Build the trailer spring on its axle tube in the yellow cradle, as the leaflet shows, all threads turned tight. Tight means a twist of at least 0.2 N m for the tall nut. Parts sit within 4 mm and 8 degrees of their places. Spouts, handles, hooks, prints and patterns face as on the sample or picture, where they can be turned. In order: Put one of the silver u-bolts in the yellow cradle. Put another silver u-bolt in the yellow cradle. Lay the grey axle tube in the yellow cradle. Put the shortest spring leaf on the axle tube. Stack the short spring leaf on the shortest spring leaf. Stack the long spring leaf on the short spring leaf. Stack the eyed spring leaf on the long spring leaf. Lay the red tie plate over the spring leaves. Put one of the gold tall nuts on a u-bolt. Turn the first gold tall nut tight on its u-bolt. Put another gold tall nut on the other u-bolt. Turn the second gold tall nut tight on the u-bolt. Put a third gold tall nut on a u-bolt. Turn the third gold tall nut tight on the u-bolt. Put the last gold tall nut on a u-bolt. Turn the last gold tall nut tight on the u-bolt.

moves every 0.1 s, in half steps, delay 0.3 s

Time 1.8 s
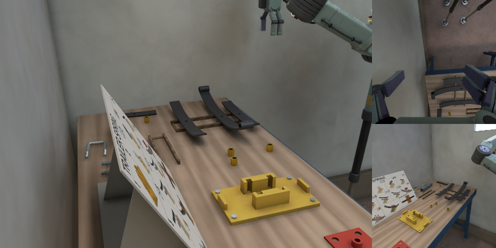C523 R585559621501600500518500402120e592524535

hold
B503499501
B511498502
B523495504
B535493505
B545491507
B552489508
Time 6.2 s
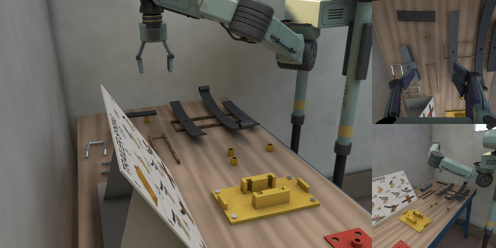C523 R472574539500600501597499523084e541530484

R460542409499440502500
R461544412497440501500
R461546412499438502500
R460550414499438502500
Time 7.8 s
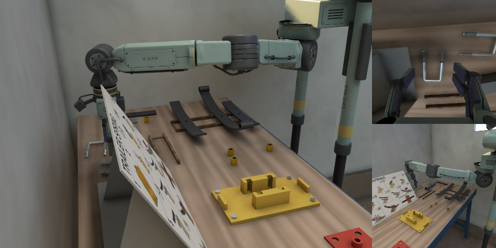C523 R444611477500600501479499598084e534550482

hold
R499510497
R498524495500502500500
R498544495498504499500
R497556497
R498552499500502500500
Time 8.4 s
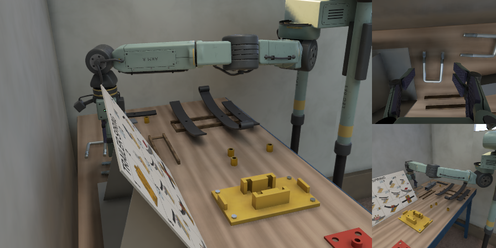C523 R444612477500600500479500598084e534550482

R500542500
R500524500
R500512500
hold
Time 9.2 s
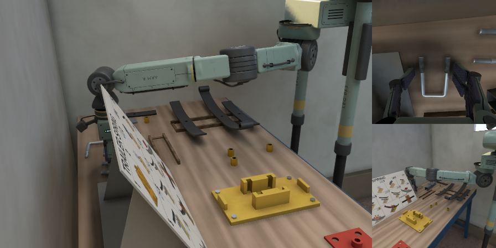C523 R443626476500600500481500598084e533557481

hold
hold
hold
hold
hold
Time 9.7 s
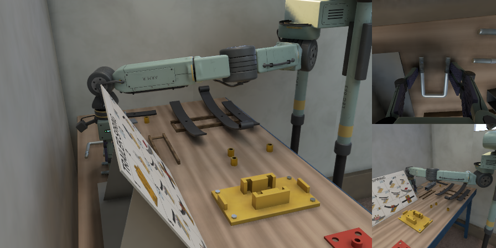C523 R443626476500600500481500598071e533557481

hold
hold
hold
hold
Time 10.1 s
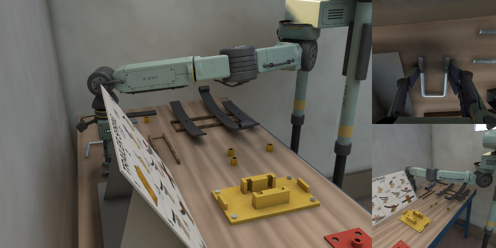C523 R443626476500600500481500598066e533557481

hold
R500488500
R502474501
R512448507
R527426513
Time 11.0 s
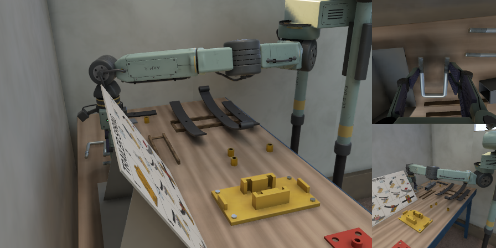C523 R446616477500600499481501598066e537551479

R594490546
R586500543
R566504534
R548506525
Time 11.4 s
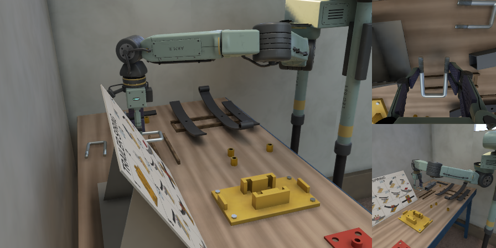C523 R465607486499600499481501598066e554541471

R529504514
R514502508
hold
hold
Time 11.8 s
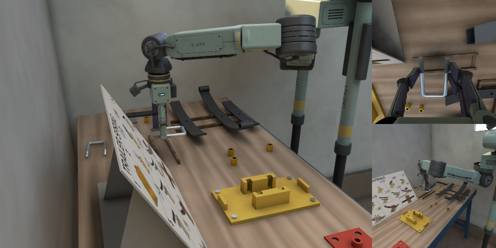C523 R479608494499600499481501598066e566538467

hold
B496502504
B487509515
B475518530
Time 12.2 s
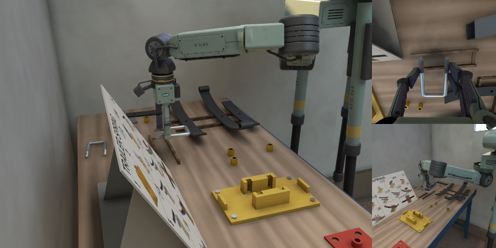C523 R481608495500600499481500598066e567538467

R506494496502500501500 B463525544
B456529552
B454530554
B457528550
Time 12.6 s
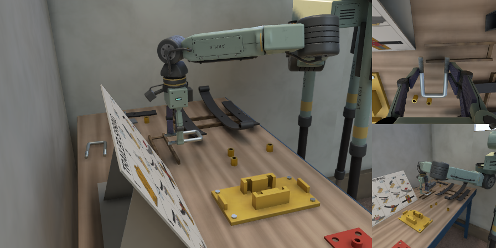C523 R494608482500600499475501597066e577538461

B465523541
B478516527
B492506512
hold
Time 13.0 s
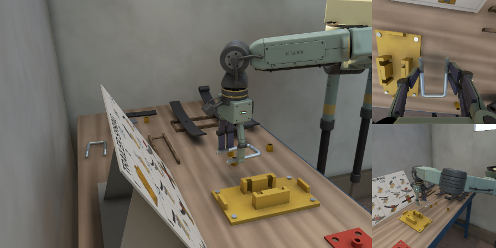C523 R531608453500600500461500592066e617538445

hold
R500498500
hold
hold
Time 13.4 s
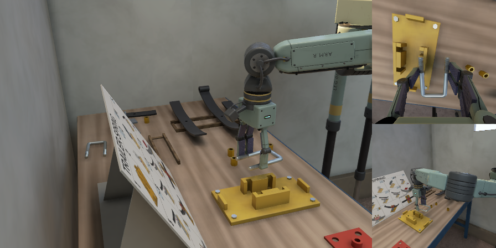C523 R539608447500600500458500591066e630538441

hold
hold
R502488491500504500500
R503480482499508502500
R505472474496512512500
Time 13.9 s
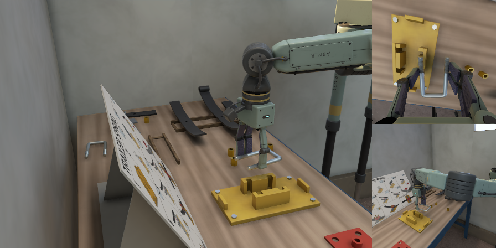C523 R539608447500600500458500591066e629538442

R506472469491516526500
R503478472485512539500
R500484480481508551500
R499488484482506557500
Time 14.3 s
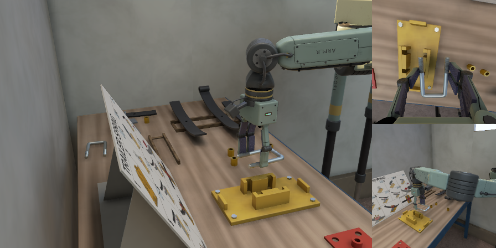C523 R539605444496600498463500593066e632537442

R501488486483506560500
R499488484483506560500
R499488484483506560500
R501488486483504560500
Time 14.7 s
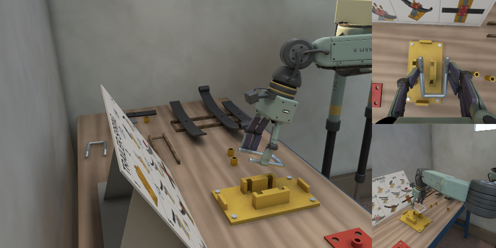C523 R540601439461591487469500595066e654542443

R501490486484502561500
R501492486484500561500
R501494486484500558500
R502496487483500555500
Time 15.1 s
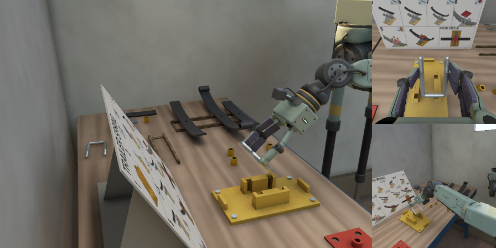C523 R540599435426563478473501596066e676561448

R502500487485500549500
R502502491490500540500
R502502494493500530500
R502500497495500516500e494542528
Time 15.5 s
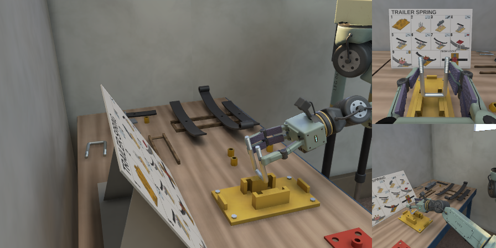C523 R540598432406523473473500596066e686597461

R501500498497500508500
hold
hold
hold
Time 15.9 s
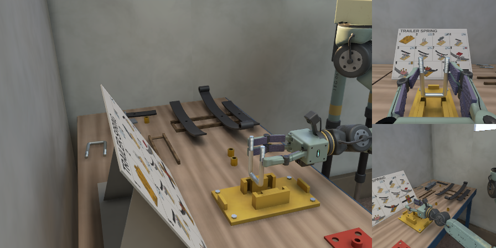C523 R540598430404499473473500596066e685614471

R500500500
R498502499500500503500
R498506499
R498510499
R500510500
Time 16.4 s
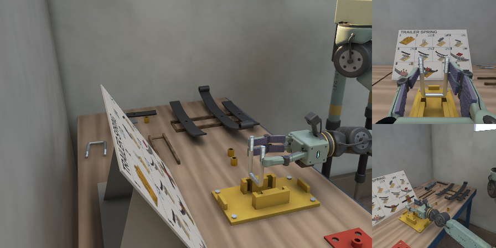C523 R540598430404499473473501596066e685615471

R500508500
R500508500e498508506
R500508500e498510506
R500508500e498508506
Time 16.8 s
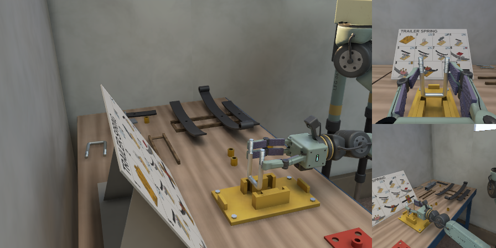C523 R540600430404498473473500596066e685616472

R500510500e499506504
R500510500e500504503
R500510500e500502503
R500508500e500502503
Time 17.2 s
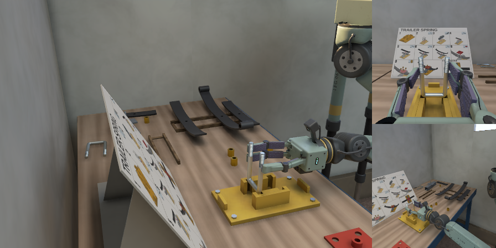C523 R540602430404498473473500596066e684618473

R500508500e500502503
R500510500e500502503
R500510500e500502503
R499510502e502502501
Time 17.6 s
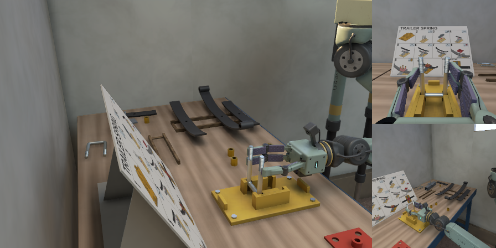C523 R540605430404498473473500596066e684618474

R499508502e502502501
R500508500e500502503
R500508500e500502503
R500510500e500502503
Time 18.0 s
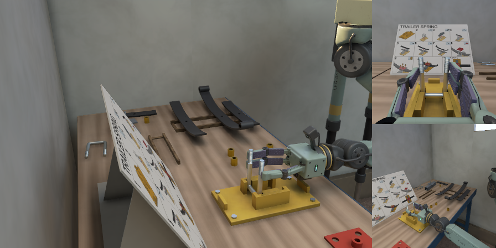C523 R540607430404498473473500596066e684619474

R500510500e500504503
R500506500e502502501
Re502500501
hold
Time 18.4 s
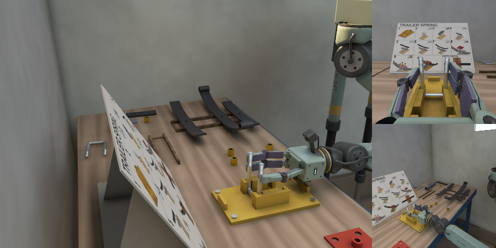C523 R540609430404498473473500596066e684619475

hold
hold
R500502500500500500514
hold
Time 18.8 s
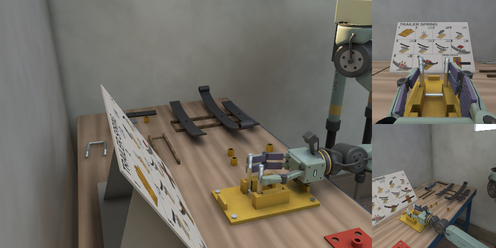C523 R540610430404498473473500596066e684619475

hold
hold
hold
hold
